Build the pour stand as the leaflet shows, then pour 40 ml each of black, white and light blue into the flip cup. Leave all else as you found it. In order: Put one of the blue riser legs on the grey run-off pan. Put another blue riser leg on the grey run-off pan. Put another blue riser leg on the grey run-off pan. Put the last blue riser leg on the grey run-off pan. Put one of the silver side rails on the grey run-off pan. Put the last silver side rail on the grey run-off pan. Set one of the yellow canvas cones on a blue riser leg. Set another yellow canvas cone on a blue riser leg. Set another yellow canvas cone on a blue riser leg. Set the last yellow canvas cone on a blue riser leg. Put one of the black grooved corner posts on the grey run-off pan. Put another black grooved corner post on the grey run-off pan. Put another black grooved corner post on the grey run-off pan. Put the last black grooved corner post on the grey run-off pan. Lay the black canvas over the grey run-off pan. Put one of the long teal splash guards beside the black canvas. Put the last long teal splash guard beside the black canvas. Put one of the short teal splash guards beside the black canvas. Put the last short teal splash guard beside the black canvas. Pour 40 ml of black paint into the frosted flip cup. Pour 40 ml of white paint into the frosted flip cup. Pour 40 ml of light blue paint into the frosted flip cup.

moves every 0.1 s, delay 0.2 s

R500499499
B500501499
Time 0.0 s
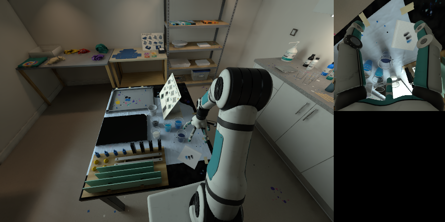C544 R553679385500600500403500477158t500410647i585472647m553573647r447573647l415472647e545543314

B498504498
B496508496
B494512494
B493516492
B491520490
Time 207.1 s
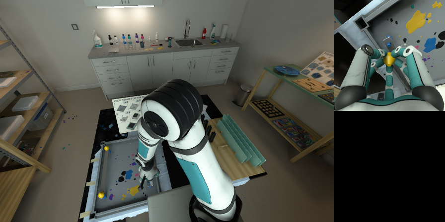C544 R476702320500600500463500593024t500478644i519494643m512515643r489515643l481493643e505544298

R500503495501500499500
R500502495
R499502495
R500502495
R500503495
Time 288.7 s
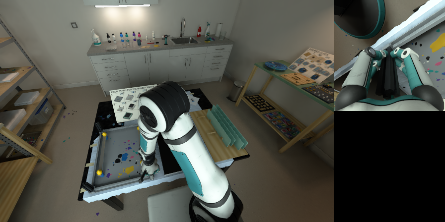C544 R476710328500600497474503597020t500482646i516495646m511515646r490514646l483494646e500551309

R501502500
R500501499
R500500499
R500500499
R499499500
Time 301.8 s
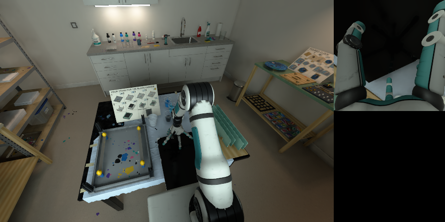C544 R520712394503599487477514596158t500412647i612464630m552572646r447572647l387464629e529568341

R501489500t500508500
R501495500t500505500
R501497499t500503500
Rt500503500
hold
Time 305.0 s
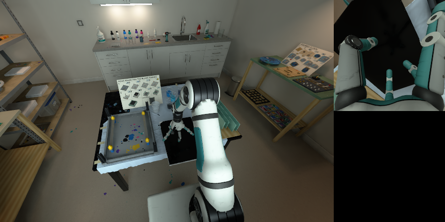C544 R520702394503599486477514596081t500446647i611464631m526536647r473538647l387463629e529562336

Rt500511500m497495500r503495500 B430522500
Rt500511500r502497500 B429522500
Rt500506498m496494498r504494498l501501501 B428523500
Rt500515494i499500501m490487494r510487494l505502505 B429523500
Rt500502500i502499498m500500501r500501500l499500500 B430522500
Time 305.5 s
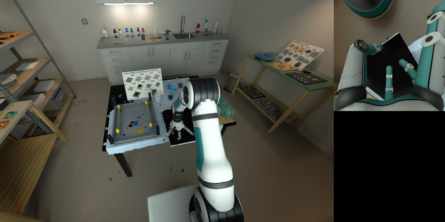C544 R520702394503599486477514596054t500463647i611464631m520527647r480527647l387463629e529562337

Rt500502500i502499498m499499500r501500500l501500500 B432521501
Rt500495503i503499497m505506502r495506502l498499498 B433521501
Rt500498502m503504501r497504501l497499497 B436520500
Rl496499496 B440519500
Rl498500498 B444518500
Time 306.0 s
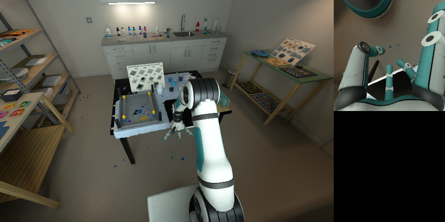C544 R520702394503599486477514596041t500470645i611464631m516523645r484523645l390464632e529562337

B448517500
Rl497499497 B452515500
B457513500
Rl497499497 B463512500
B469510500
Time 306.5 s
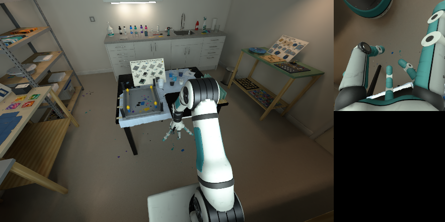C544 R520702394503599486477514596048t500468647i611464631m519526646r481526646l389464631e530562337

B475508500
B481506500
B488504500
B494502500
hold
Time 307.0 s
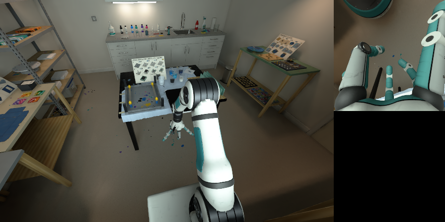C544 R520702395503599487477514596048t500468647i611464631m519526646r481526646l388464630e529562337

hold
hold
hold
R498500496499504502500
R494502494497509505500
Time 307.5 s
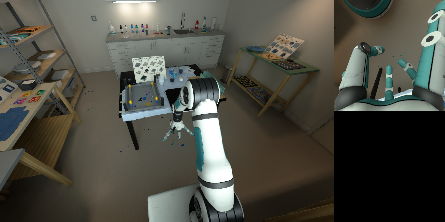C544 R520702394503599486477514596048t500468647i611464631m519526646r481526646l388464630e529562337

R491504492495513507500
R490505492494515508500
R489505492494516508500
R488504493494516508500
R487502495494516509500
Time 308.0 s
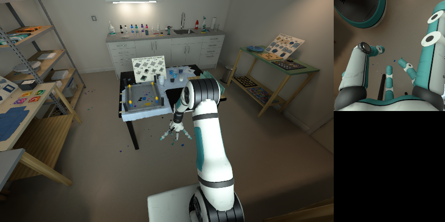C544 R516703391491598481492519598048t500468647i611464631m519526646r481526646l388464630e531564338

R487501496494516509500
R487501498494516509500
R487500500495516509500
R487499502495516510500
R487499503495516510500
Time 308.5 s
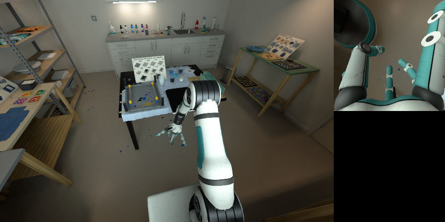C544 R508705389470592475517531594048t500468647i611464631m519526646r481526646l388464630e533567341

R488498506495516510500
R488497508495516510500
R489496509495516510500
R490495510495516510500
R491495513496516510500
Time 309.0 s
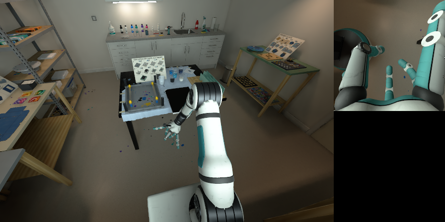C544 R500704392448583479537544582048t500468647i611464631m519526646r481526646l388464630e536571344

R491495514496515510500
R492494516496515510500
R494493518497516510500
R496492519497516511500
R497492520497516511500
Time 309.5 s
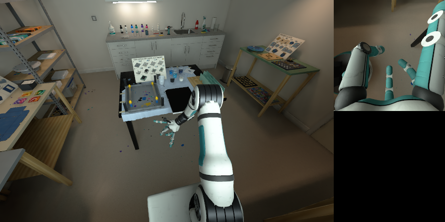C544 R494702399430571490550558565048t500468647i611464631m519526646r481526646l388464630e539574346

R499492522497516511500
R500491523497516511500
R503491523498516511500
R505490524499515511500
R507490526499515511500
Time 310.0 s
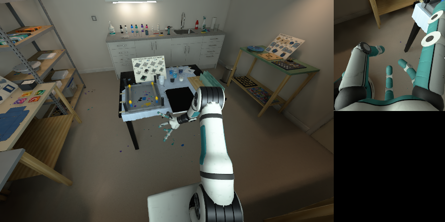C544 R492697411418556508553572545048t500468647i611464631m519526646r481526646l388464630e542578348

R508491527499516511500
R510490526499516511500
R513490526499516511500
R516490527500516512500
R518490527500516512500
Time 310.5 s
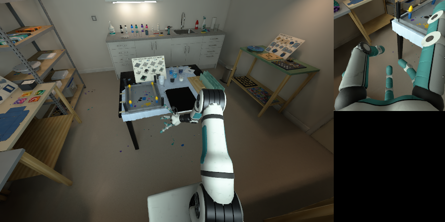C544 R495693425414541529549582530048t500468647i611464631m519526646r481526646l388464630e546582350

R520490527500516511500
R522489527501516511500
R524490526502516511500
R526491524501516511500
R529490524502516511500
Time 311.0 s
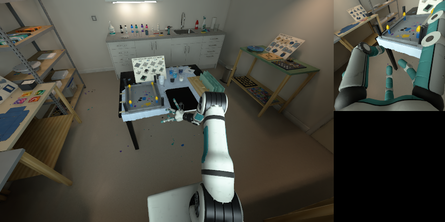C544 R505686442420522555536592515048t500468647i611464631m519526646r481526646l388464630e550587352

R531490523502516511500
R533491521502516511500
R535490521503516511500
R537491519504516510500
R538492517504516510500
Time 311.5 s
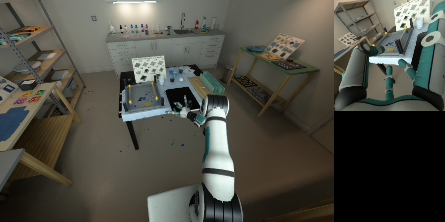C544 R521681456436506577520598509048t500468647i611464631m519526646r481526646l388464630e553592353

R540492515504516510500
R540493513504516510500
R540494511504516510500
R537494509504514509500
R528496506503511506500
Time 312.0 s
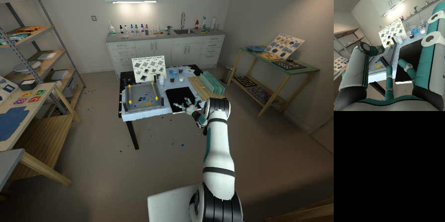C544 R543677466461490591504599512048t500468647i611464631m519526646r481526646l388464630e557598354

R518496504502507504500
R508498501501504502500
R503499499
hold
hold
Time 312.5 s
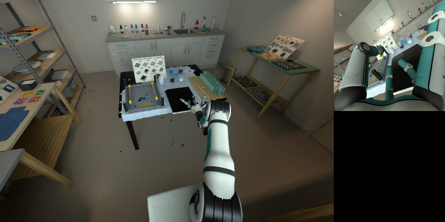C544 R556675469478483596496599517048t500468647i611464631m519526646r481526646l388464630e558601354

hold
hold
R499498499
R498498499
hold
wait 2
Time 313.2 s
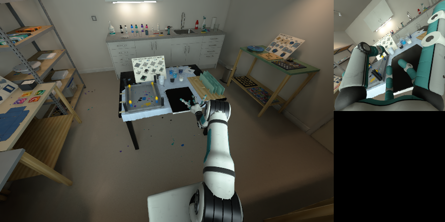C544 R556675469478483596497599517048t500468647i611464631m519526646r481526646l388464630e558600354

R500500499
R500504499e500506500
R500510499e500512500
R500515498e500517500
R500519499e500522500
R500524499e500526501
R500526499e500527501
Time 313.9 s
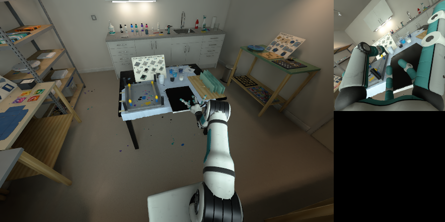C544 R556675469478483596497599517048t500468647i611464631m519526646r481526646l388464630e558601354

R500524499e500526501
R500521499e500523500
R500519499e500522500
R500520499e500522500
R500520499e500523500
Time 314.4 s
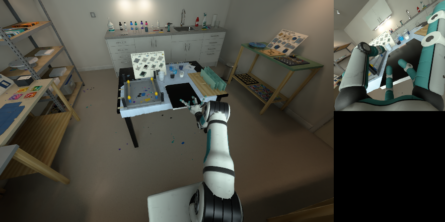C544 R556677469478483596497599517048t500468647i611464631m519526646r481526646l388464630e558602355

R500521499e500523500
R500521499e500523500
R500520499e500523500
R500521499e500523500
R500522499e500524500
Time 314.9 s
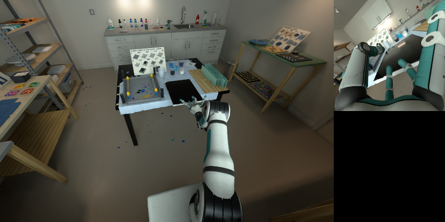C544 R556677469478483596497599517048t500468647i611464631m519526646r481526646l388464630e558602355

R500521499e500524500
R500521499e500523500
R500521499e500523500
R500520499e500522500
R500516500e500519500
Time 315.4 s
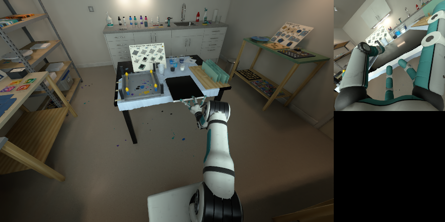C544 R556677469478483596497599517048t500468647i611464631m519526646r481526646l388464630e558602355

R500511500e500514499
R500506499
hold
hold
hold
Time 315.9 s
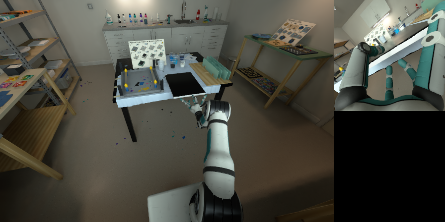C544 R556675469478483596497599517048t500468647i611464631m519526646r481526646l388464630e558601354

hold
hold
R496499511
R492499524
R490500533500500501500
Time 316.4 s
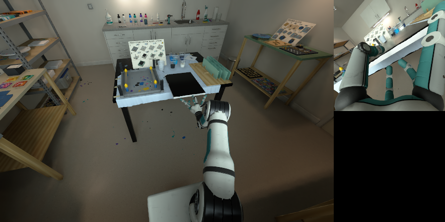C544 R556676470478483596497599517048t500468647i611464631m519526646r481526646l388464630e558601355

R491500535500500501500
R491499535
R492498533
R495498526
R496499517t500502500m499499500r500499500l499499499
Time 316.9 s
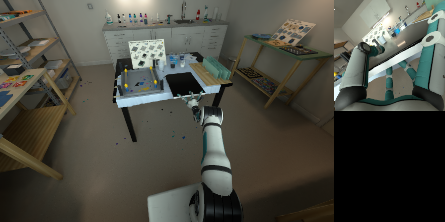C544 R551676488478482596496598517048t500468647i611464631m519526646r481526646l388464630e554612357

R498497508t500505500m497496500r502497500
R499496502t500507500m496495500r504494500
R500495500t500509500m495493500r506492500l499500499
R500496499t500505500m494492500r507491500
Rt500506500m497496500r503496500
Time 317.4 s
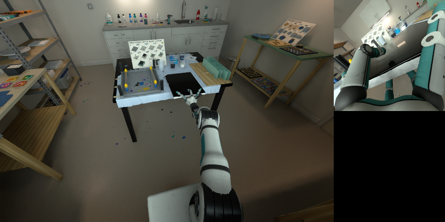C544 R549675494478483596496598517038t500474647i611464631m516522647r484522646l387463629e552619358

Rm497496500r503496500
Rt500506497i501500499m497496498r502497498l500500499
Rt500502500m499499500r501499500l499500498
R500498499t500504500m498497500r502498500
Ri502499498m498497501r502498501
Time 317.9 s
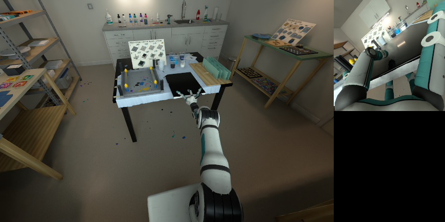C544 R549674494478483596496598517019t500483645i611464631m511515646r489515646l390464632e552618358

Rt500504500m497496500r502497500
Rt500504500m497496500r503496500
Rt500504500m497495500r503496500
Rt500504500m497495500r503496500
Rt500504500m496495499r503496500
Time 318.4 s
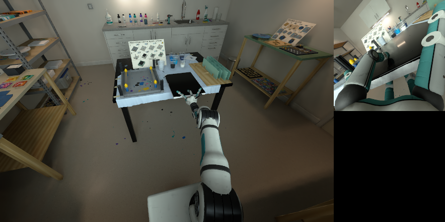C544 R549674494478483596496598517010t500488646i611464631m508511647r492512647l391465633e552618358

Rt500499500m499499499r503495500
Rt500499500r504495501
Rt500511493i500501500m493490493r507492493l497499497
Rt500521486i497501503m487483487r512485485l500499500
Rt500526481i494502505m484479482r514480480l503501502
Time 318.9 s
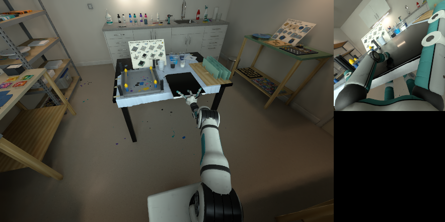C544 R549674494478483596496599517006t500489647i611464631m507509647r494508650l391465633e552618357

Ri494502505r513482483l505501504
Ri494502505r513483485l505502504
Ri494502505l506502505
hold
hold
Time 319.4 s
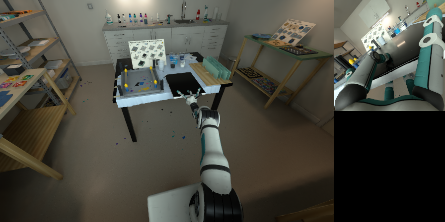C544 R549674494478483596496599516001t500491646i603466637m506507646r495507646l397466637e552618357

hold
Rr512484486
R501497499
hold
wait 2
R499489499m485479482r512484487
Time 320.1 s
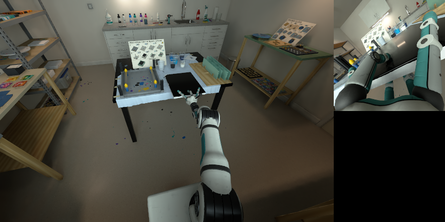C544 R549674494478483596496599516001t500491646i600468640m505507646r495507646l401468640e552618357

R499478499
R500471499r514482484
R500470499502499500500t500525481m485480483
R500464500504499501500
R500458500505500501500t500525482
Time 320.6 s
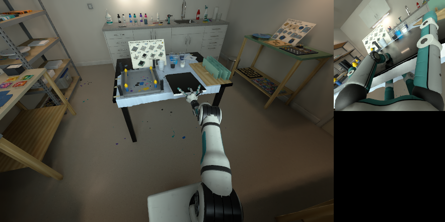C544 R549666494478483596496599516002t500491646i600467640m505508647r494508647l401467640e552611357

R500454499506500501500t500524482m486477481r515479482
R500454499507499501500m486476481
R500455500507499502500
R500458500507499502500
R500467499506499501500
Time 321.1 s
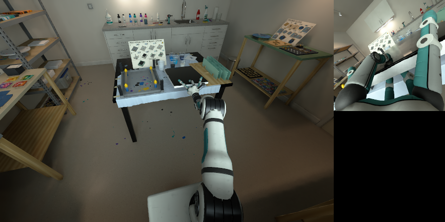C544 R549645494477477595495597522004t500492646i600466640m505509648r494510647l401466640e552598355

R500478499506500501500
R500488499t500523483m486475480r514479482
hold
R500497499
hold
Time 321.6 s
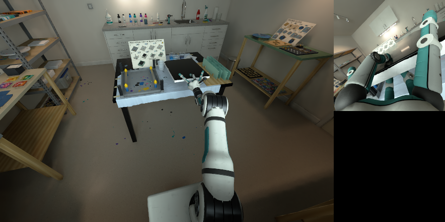C544 R549633494477471593493596528004t500492646i600466640m505509648r494509647l401466640e552592353

hold
R500498499503500501500 B501505500
B504513500
Rt499523484m487474479r515479482 B507522500
B510531501
B513539501
